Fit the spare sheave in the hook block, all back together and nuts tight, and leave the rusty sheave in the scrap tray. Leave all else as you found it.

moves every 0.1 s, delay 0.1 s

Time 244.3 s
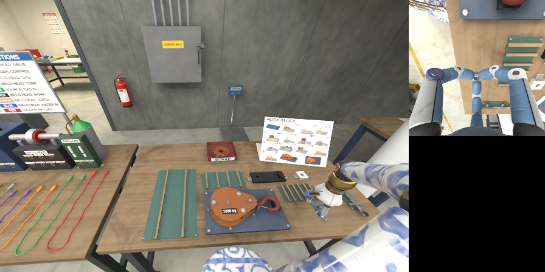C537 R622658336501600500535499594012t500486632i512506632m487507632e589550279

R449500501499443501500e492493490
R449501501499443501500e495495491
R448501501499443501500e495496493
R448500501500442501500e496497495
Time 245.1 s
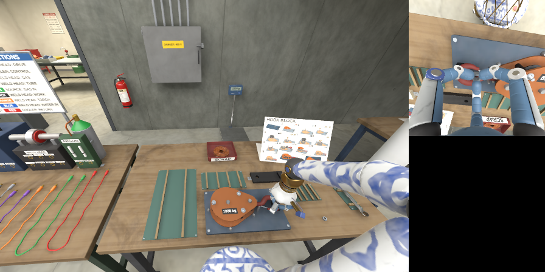C537 R578657337501600499402501522012t500486632i512506632m488507632e582544273

R449500501500444501500e511508509
R451500501500445501500e512511514
R456500501500451501500e512512516
R465500500500461501500
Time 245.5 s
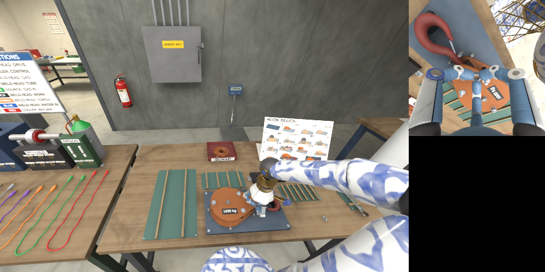C537 R557658338501600500418501443012t500486632i512506632m488507632e586547277

R476500501500473501500
R485500501499483501500
R493500500500492501500
hold
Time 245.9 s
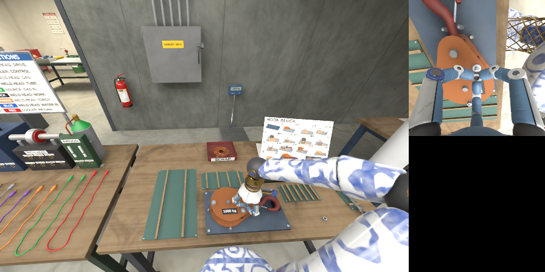C537 R548658338500600500444500417012t500486632i512506632m488507632e588551283

hold
R500500500
R500500500499500500500
R500501500500495500500
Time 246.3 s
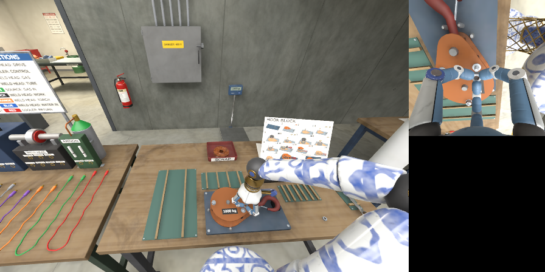C537 R547658338500600500445500417012t500486632i512506632m488507632e589551283

R500502500500488500500
R499503500500477500500
R499504500500468500500
R499506500500461500500
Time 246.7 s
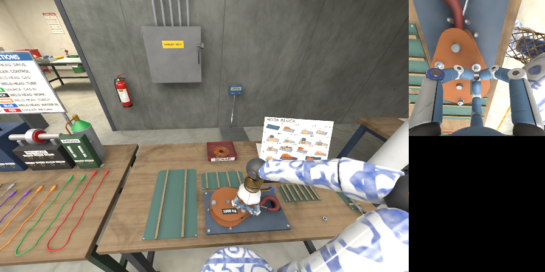C537 R547659338500600500467500406012t500486632i512506632m488507632e591554285

R499507500500456500500
R499506500500460500500
R499505500500468500500
R499506500500480500500
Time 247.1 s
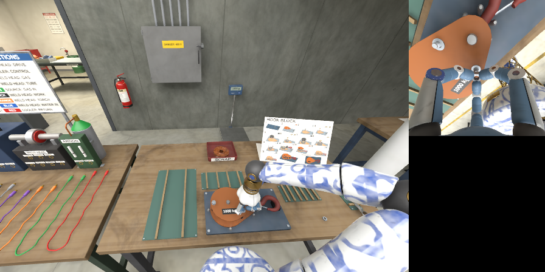C537 R546662338500600499526500403012t500486632i512506632m488507632e599562288

R500507500500491499500m508495494
R500507500
R499506500501499500500
R500504500
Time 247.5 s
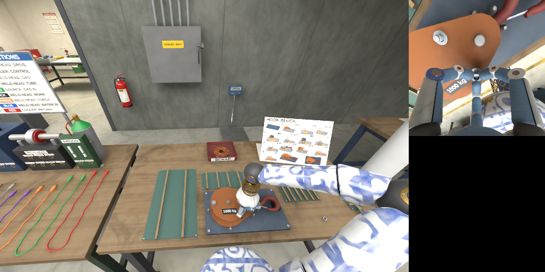C537 R546665338501600500539499408012t500486632i512506632m488506632e600565290

hold
hold
R500501500500514500500
R500501500500529500500
